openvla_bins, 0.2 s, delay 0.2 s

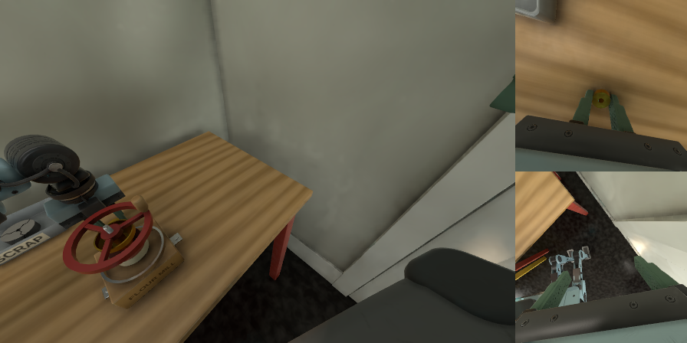R 319 -90 192, 0 73 68, 93 -24 26, 110. L -363 131 434, 1 74 68, 64 -52 56, 28. Base. Camera 409, 0 -73 -68

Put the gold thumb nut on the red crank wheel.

128 128 128 128 128 128 255 130 110 109 128 116 117 43 128 128 128
